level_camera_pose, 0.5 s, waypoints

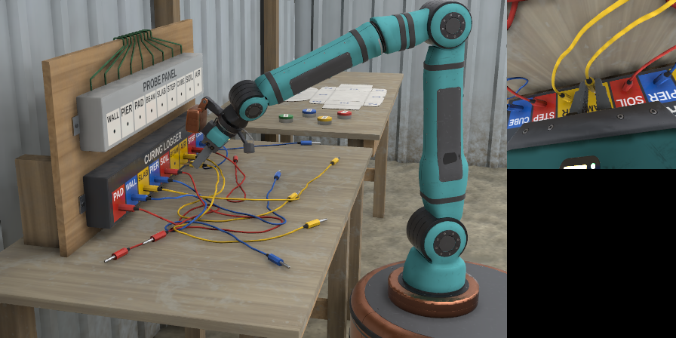R -152 559 1858, -60 78 16, -26 0 -97, 15. Camera 637, 0 30 95, 100 1 0
R462640714440578516474500403015

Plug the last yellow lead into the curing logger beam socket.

R459640715440578517473501404007
